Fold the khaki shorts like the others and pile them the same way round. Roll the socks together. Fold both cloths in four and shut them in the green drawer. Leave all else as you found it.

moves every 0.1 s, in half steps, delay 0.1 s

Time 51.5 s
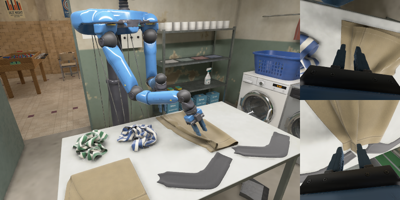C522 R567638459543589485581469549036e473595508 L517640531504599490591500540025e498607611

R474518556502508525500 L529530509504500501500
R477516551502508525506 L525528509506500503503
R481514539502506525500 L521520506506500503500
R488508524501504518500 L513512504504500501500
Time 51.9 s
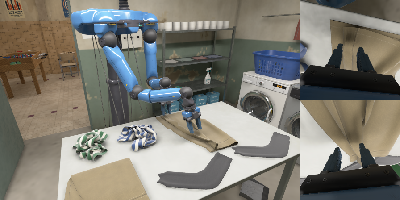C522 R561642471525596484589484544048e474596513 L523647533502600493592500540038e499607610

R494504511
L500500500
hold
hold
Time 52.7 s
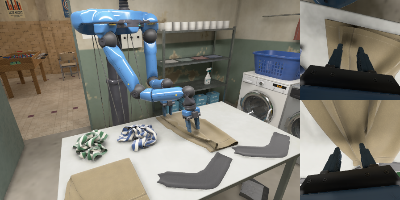C522 R559644474517597485590491542048e476595514 L525648533502600495592500540038e499607610

R502526500503502507500 L498516500502500502500
R502528500505502509500 L498520500504500503500
R502530502505500509500 L498520500504500501500
R502528500503500507500 L498518500504500501500
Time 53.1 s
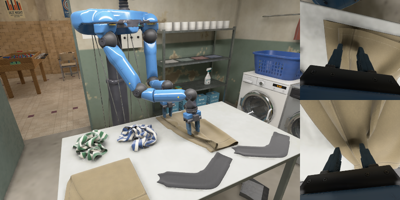C522 R560649474510599487591496541048e480592513 L525652533501600497592500540038e499607609

R500524500503502507500 L498514500
R500516500503502507500 L498512500502500502500
R500508502503500505500
L500502500
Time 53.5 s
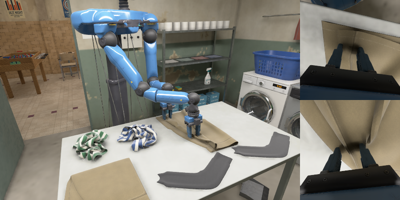C522 R560654474505599490592500540048e483589511 L525656533500600500592500540038e500607608

hold
hold
hold
R500500500500500500492 L500500500500500500493
hold
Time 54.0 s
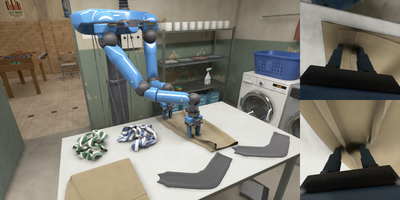C522 R560655475504599491591500540048e484589511 L525656533500600500592500540038e500607608

hold
hold
hold
hold
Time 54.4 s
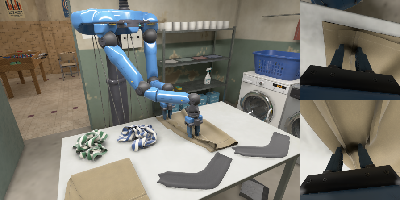C522 R560655475504599491591500540040e484589511 L525656533500600500592500540032e500607608

R500500500500500500492 L500500500500500500494
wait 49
R500498500500500500492 L500502500500500500493
hold
hold
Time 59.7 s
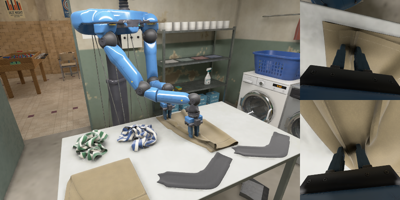C522 R560655475504599491591500540032e484589511 L525656533500600500591500540026e500607608

L498500500500500500504
hold
hold
R498500500500500500491 L500500500500500500494
